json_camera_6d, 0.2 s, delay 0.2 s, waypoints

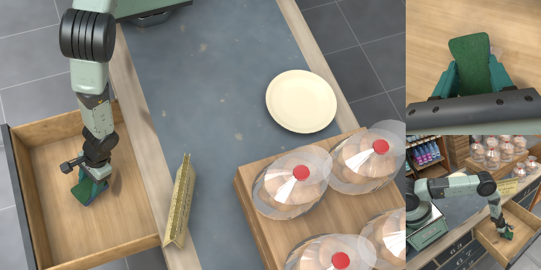R -331 148 1332, -30 66 69, -71 -64 30, 49. Camera 2013, 5 -39 -92
{"arm": {"position": [-0.331, 0.148, 1.332], "rotation": [-0.639, 0.399, -0.657, -0.708, -0.638, 0.302], "gripper": 0.049}}

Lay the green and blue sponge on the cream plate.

{"arm": {"position": [-0.326, 0.162, 1.344], "rotation": [-0.634, 0.402, -0.661, -0.713, -0.634, 0.300], "gripper": 0.048}}
